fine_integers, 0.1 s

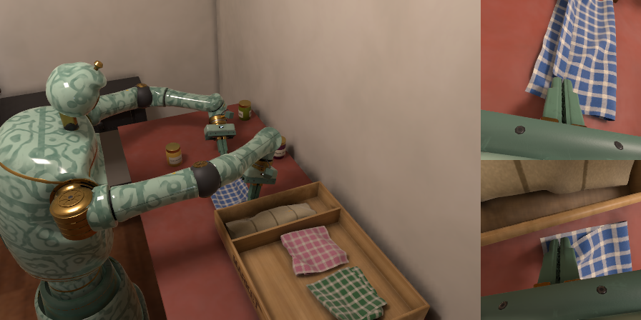R 604 -143 27, -33 -22 -92, -94 0 34, 2. L 600 123 30, -11 -78 -61, -99 1 17, 2. Base. Camera 239 -1020 906, 28 75 -60, 93 -35 -1
60388,-14343,2671,19700,-19009,-1207,175,60045,12319,2984,16919,-15781,6459,173,0,0,0

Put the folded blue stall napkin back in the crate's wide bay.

60380,-14395,2606,19695,-19000,-1208,2175,60100,12320,2918,16933,-15791,6437,2173,19,0,0
